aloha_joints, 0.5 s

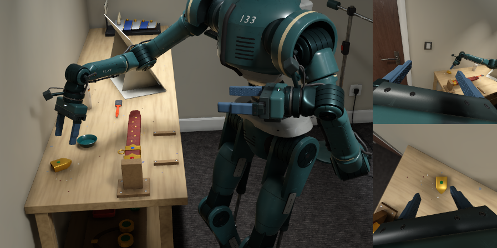R joints 38 38 -35 84 -134 78 10, 572 -294 118, 35 8 -93, 23 -97 0, 73. L joints -3 33 47 130 -72 77 -38, 366 309 436, 67 -74 -7, -74 -66 -13, 110. Torso joints 470. Base. Camera 942 1068 890, -46 -75 -48, -85 53 -2
[-0.044, 0.573, 0.827, 2.269, -1.263, 1.349, -0.663, 1.00, 0.663, 0.670, -0.612, 1.465, -2.334, 1.361, 0.168, 0.66, 0.470, 0.000, 0.000, 0.000]

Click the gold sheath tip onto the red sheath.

[-0.044, 0.573, 0.827, 2.268, -1.263, 1.349, -0.664, 1.00, 0.642, 0.589, -0.627, 1.292, -2.478, 1.212, 0.316, 0.66, 0.470, 0.000, 0.000, 0.000]
